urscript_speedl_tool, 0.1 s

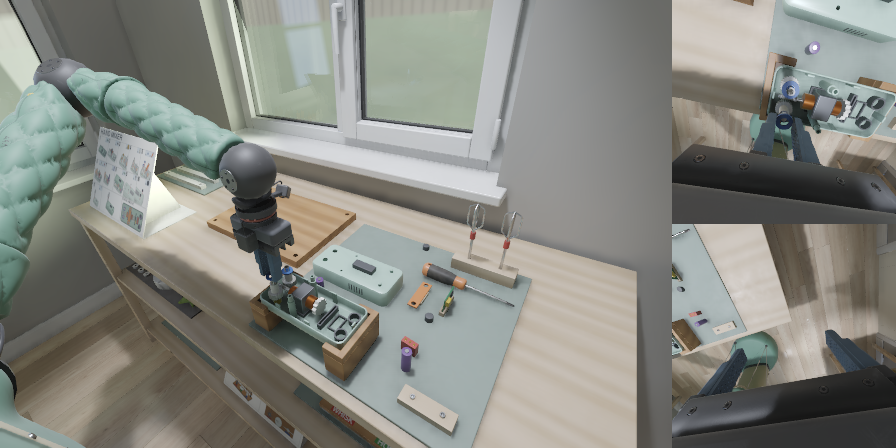R 308 236 127, 0 100 0, 74 0 -67, 110. L -156 409 480, -1 100 -1, 80 0 -60, 22. Base. Camera 553, -4 54 84, 100 7 0

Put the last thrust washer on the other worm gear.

speedl(in_tool([0.000, 0.000, 0.000, 0.00, 0.00, 0.00]), a=5) # right
rq_move(0) # right
speedl(in_tool([-0.002, 0.003, 0.022, 0.00, 0.00, 0.00]), a=5) # left
rq_move(255) # left
set_base([0.000, 0.000, 0.00])
